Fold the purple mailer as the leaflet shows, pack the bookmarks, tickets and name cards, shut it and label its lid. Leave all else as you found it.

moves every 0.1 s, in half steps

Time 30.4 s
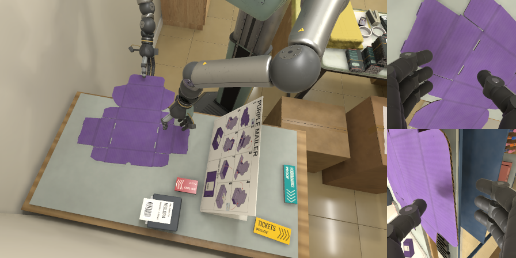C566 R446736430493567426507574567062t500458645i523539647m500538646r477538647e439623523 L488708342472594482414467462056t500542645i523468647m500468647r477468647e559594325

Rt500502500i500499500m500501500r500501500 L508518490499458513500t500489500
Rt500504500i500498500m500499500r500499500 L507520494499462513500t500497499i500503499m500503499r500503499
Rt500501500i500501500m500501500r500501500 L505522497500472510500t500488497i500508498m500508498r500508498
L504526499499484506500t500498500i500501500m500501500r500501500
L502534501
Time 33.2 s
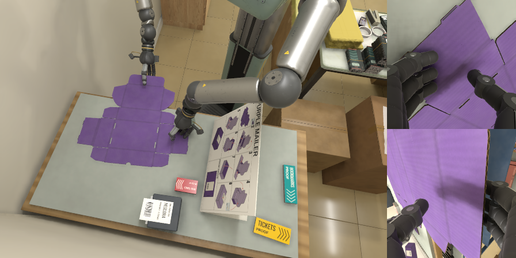C566 R448736419493567426507574567059t500461645i523538647m500538646r477538647e438628518 L490731341471592473432460438038t500530645i523475645m500475646r477474646e559615327

Lm500495502
Li500494502m500495502r500495502
R501500498 Li500494502m500494502
Li500494502r500495501
Li500493502m500494502
Lr500494501
Li500493502m500494502r500494502
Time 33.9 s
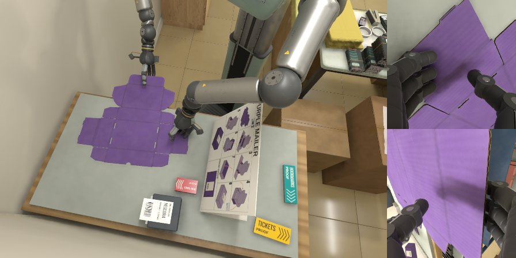C566 R448736419493567426507574567059t500461645i523538647m500538646r477538647e438628517 L490730341471592473432460438039t500530645i523474646m500473646r477473646e559615327

R501468498502500500500 Li500493502m500493502
R501414494504500501500 Li500492502
R500378484508500500500
R501370471510500498500
R500374457510498498500 Lr500494501
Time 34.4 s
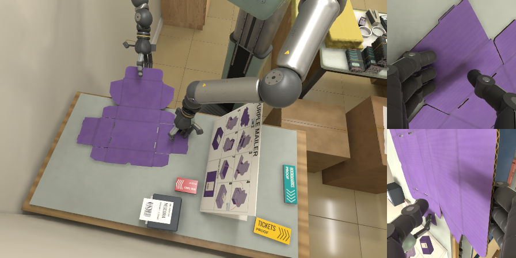C566 R447714416493571430508571570060t500461645i523538647m500538646r477538647e437615524 L490730340471592473432460438040t500530645i523473646m500473647r477472647e559615327

R498380443510498500500 Li500492502m500493502
R497388429510500500500e476476463
R494396417510500498500
R493406405510500498500 L504514501500500502500
R495414394510500500500 Li500492502
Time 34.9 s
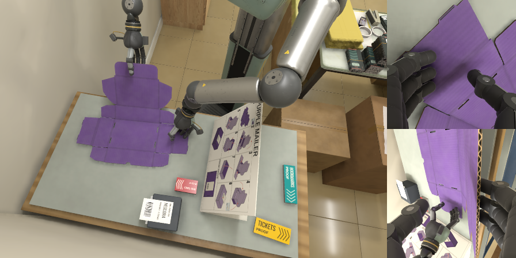C566 R445685396494577436508564576060t500461645i523538647m500539646r477539647e430609513 L490730340471592473432460438040t500530645i523472646m500472647r477472647e559614327

R492424385508500500500r500498500
R493436378506500499500
R492452374506500499500m500499500e483488362 L504514501
R493470372
R493486370504500501500 Li500491502
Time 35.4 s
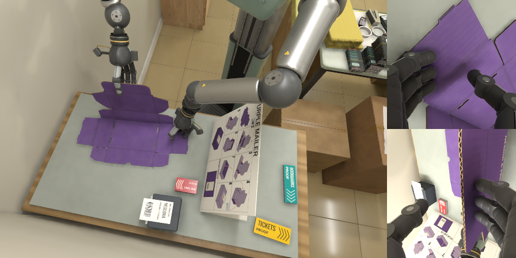C566 R442670364495580441508560580060t500461645i523538647m500539647r477539647e424607478 L490730340471592473432460438040t500530645i523472646m500472647r477472647e559615327

R492498368 Lm500493501
R493510370502500500500
R491526372502500500500r500498499
R491540379502500501500
R492556385502502501500
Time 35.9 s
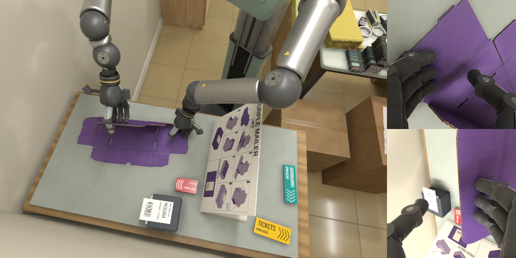C566 R438677326495583444508556582060t500461645i523539647m500538647r477537646e433609443 L490730340471592473432460438040t500530645i523472646m500472646r477472647e559614327

R493566397
R494570417r500501501 Lr500495501
R494568434500500500500e577516413
R494546460 Li500491502
Rt500501500i500499500m500499500r500499500
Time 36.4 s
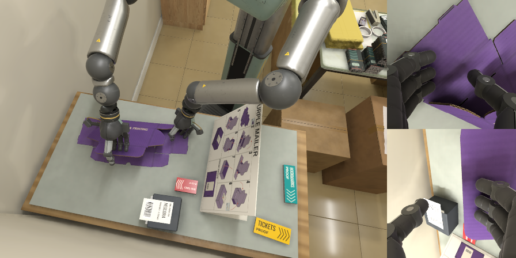C566 R437692307496583445508555583060t500461645i523538647m500538647r477538647e451613420 L490730340470592473433460438040t500530645i523472646m500472646r477472647e559614327

R498478527t500505500i500495500m500495500r500495500
R502442559i500495500 Lm500493502
R503428578t500505500i500495500m500495500r500495500e429480581 Lr500496501
R506442585502500500500t500505500i500495500m500495500r500495500e442488576
R509464586508500500500t500506500i500495500m500495500r500495500e458486562
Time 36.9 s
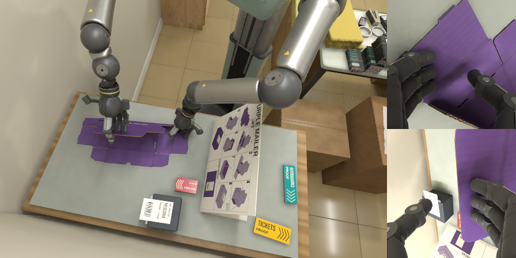C566 R438679322495583445508556583049t500466645i523533647m500533647r477532647e437609436 L490730340470592473432460438040t500530645i523472646m500472647r477472647e559614327

R508482584518500498500t500506500i500495500m500495500r500495500
R508492582524500498500t500506500i500495500m500495500r500495500
R509498578528500497500t500506500i500494500m500495500r500495500 Li500490502
R508500576528498497500t500506500i500494500m500495500r500495500
R508498574528498497500t500506500i500494500m500495500r500495500
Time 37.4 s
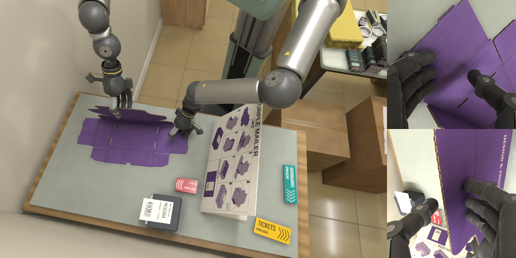C566 R441677346497593465509536593033t500474645i523524647m500525647r477524647e432604443 L490730340470592473432460438040t500530645i523472646m500472647r477472647e559614327

R508500572528500497500t500506500i500494500m500495500r500495500e498470500 Li500490503
R508500568528500497500t500506500i500494500m500495500r500495500e500454492
R507500562528500497500t500506500i500494500m500495500r500495500e503450487
R506498558528500497500t500506500i500494500m500495500r500495500e508450484 Le499508502
R506498550526500498500t500506500i500494500m500495500r500495500e510452483 Li500490502r500497501
